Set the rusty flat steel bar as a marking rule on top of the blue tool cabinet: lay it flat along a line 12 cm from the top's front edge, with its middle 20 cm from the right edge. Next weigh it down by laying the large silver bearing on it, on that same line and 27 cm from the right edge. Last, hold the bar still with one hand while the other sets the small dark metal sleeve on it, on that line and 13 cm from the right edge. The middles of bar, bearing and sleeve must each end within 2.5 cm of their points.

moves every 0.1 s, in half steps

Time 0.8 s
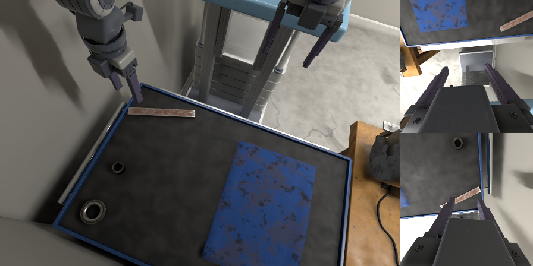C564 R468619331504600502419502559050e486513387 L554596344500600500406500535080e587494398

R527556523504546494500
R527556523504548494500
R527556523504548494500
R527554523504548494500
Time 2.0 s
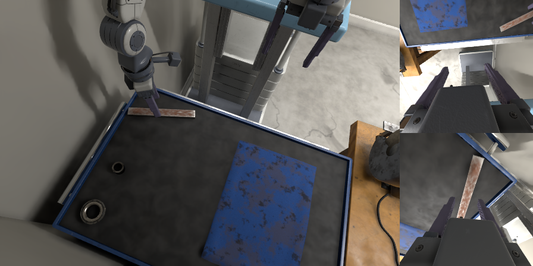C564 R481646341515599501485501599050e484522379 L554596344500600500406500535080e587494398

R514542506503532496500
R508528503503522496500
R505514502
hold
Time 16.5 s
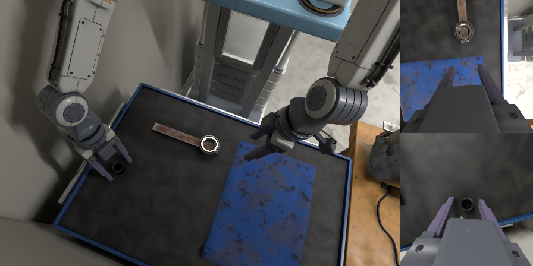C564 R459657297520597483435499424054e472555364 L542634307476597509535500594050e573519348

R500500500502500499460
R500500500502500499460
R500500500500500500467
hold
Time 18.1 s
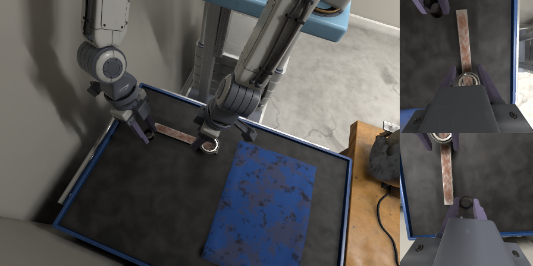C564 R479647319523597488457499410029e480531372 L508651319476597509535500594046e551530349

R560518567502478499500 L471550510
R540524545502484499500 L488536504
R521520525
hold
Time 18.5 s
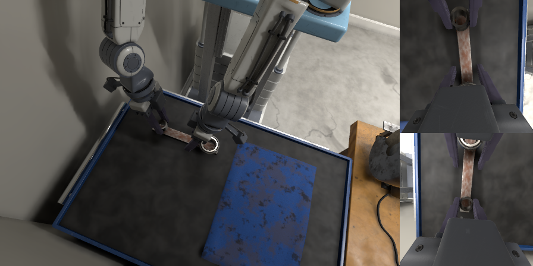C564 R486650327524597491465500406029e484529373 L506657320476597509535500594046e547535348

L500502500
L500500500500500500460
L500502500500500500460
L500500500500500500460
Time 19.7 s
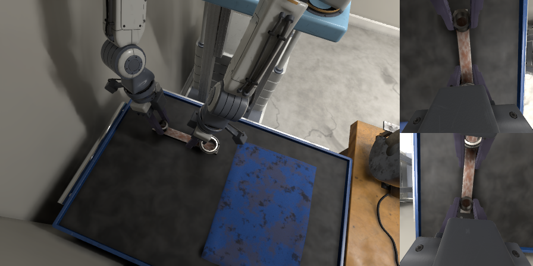C564 R486652327525597491465500406029e483529372 L506657320476597509535500594025e547536348

R500518500
R501514502
hold
R500504500
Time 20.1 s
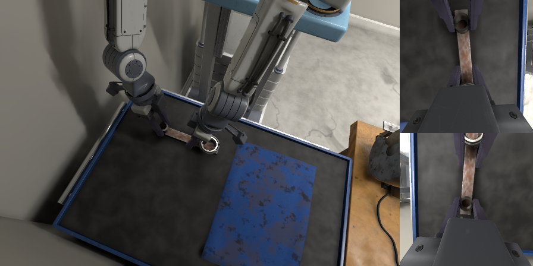C564 R486654327525597491465500406029e483531371 L506657320476597509535500594025e547536348

R500500500500500500526
hold
hold
R498500501
hold
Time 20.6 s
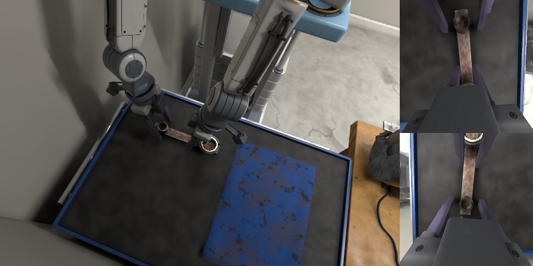C564 R486654327525597491465500406055e483531371 L506657320476597509535500594025e547536348

hold
R500488500
R499470503
R494442510
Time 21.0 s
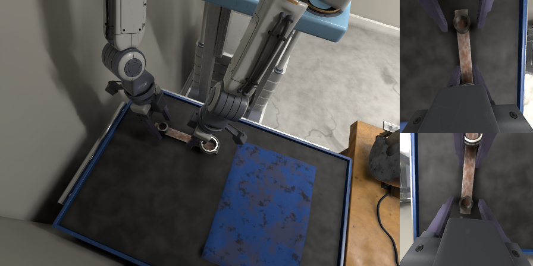C564 R486653327525597491465500406055e483530372 L506657320476597509535500594025e547536348

R487420520
R480400532
R476392541 L500500500500500500521
R472392547
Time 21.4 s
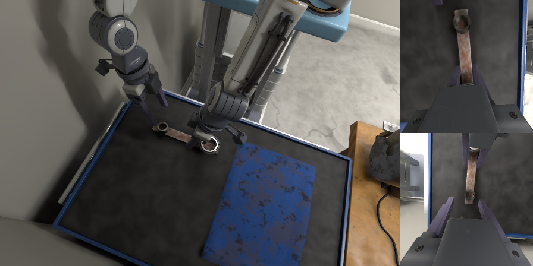C564 R483638332524597491465500406055e484519381 L506657320476597509535500594037e547536348

R471398545 L500496500
R477416540 L500484500
R483436529 L503468501
R490462516 L514442502
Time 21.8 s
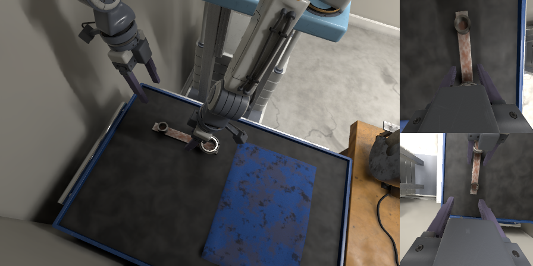C564 R479623338525597491465500406055e485510392 L506655320476597509535500594046e548534348

L528420506
L543400510
L554394514
R500500500 L561392515
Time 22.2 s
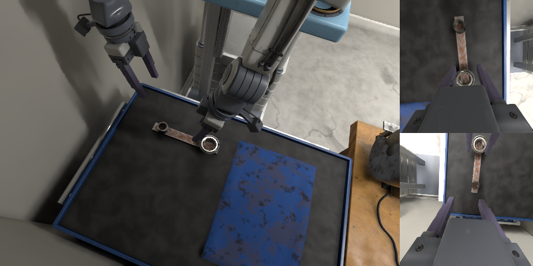C564 R478620339525597491465500406055e485509394 L511640321475597509535500594046e555522354

L561398515
L550416511
L536438509
L521464505
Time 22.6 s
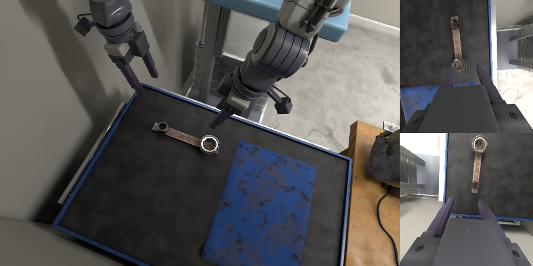C564 R478620339525597491465500406055e485509394 L520626323475597509535500594046e564512361

hold
hold
hold
hold
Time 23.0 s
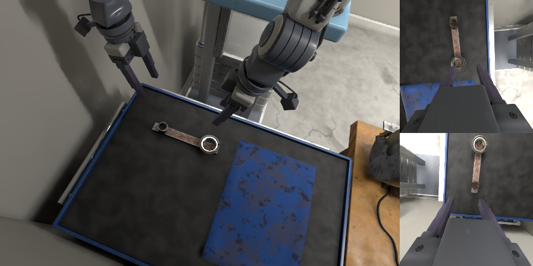C564 R478621339525597491465500406055e485509394 L521623323476597509535500594046e565511362

hold
hold
hold
hold
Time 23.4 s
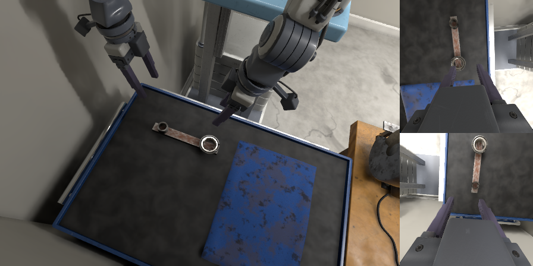C564 R478621339525597491465500406055e485509394 L521623323476597509535500594046e565511362

hold
hold
hold
hold
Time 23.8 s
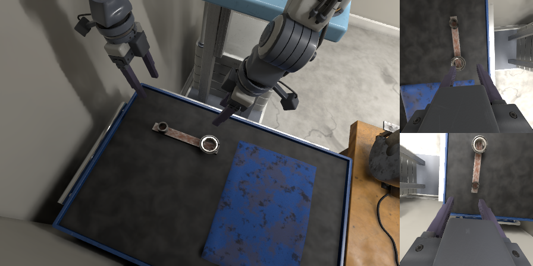C564 R478621339525597491465500406055e485509394 L521623323476597509535500594046e565511362

done
